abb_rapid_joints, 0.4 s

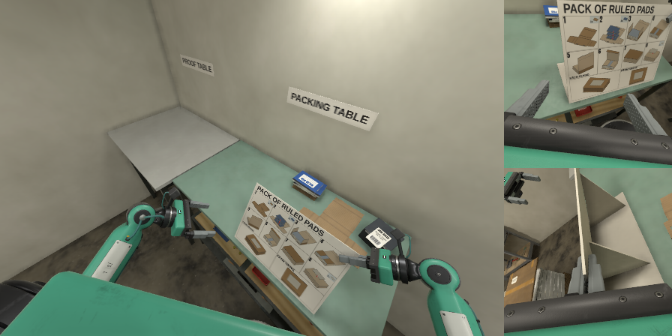R joints -14 26 9 121 85 -82 149, 401 -224 1129, 20 85 -49, 74 -46 -50, 3. L joints -16 31 9 128 -105 69 -44, 428 237 1156, 42 -73 -54, -85 -52 4, 110. Torso joints 930. Base. Camera 132 17 1726, 71 15 -69, 20 -98 0
T_ROB_R: MoveAbsJ [-14.3,26.2,9.2,120.7,85.3,-82.3,149.2], vmax, fine, tool0;
T_ROB_R: g_MoveTo 2.9;
T_ROB_L: MoveAbsJ [-16.3,31.2,8.6,127.9,-104.5,69.2,-44.0], vmax, fine, tool0;
T_ROB_L: g_MoveTo 110.0;
Set_torso [930.5];
Set_base [0.0,0.0,0.0];

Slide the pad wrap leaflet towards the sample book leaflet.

T_ROB_R: MoveAbsJ [-7.0,22.8,0.4,119.1,77.9,-79.9,154.5], vmax, fine, tool0;
T_ROB_R: g_MoveTo 0.4;
T_ROB_L: MoveAbsJ [-16.2,31.2,8.6,127.8,-104.5,69.2,-44.0], vmax, fine, tool0;
Set_base [0.0,0.1,0.0];
